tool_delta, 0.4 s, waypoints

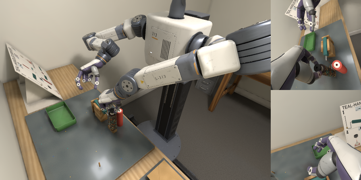R -204 432 564, 6 71 -71, -100 0 -8, 52, tips 15 13 124, 23 80 125, 6 80 125, -10 40 66, -21 39 60. L -84 478 465, 0 100 0, 90 0 -43, 8, tips 15 -30 124, 15 -62 125, 7 -44 63, -10 -41 57, -22 -41 52. Base. Camera 647, 2 62 79, 100 -4 0

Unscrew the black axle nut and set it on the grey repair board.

R500500500500500500499t500500500i500500500m500500500r500501500l500500500 L500500500500500500501t486499500i513501500m500500504r500500504l501501503 B500500500
